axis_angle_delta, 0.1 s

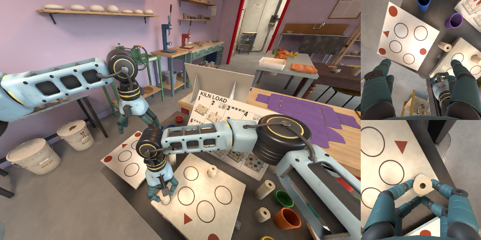R 307 85 81, -18 -10 -98, -50 87 0, 26, tips 19 -18 131, 19 24 131, -19 6 127, -19 -6 126. L 448 186 245, 0 0 -100, 0 -100 0, 112, tips 19 66 131, 19 -66 131, -19 -66 131, -19 66 131. Base. Camera 139 9 552, 77 7 -63, 9 -100 0

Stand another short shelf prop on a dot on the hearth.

right position: 0.0 0.0 -0.7; gripper: 1.2; thumb: 0.0 0.1 0.0; index: 0.0 -0.3 -0.1; middle: 0.0 0.0 0.0; ring: 0.0 0.0 0.0
left position: 0.0 0.0 0.0; rotation: 0.71 -0.71 -0.03 0.1
base: 0.0 0.0 0.0
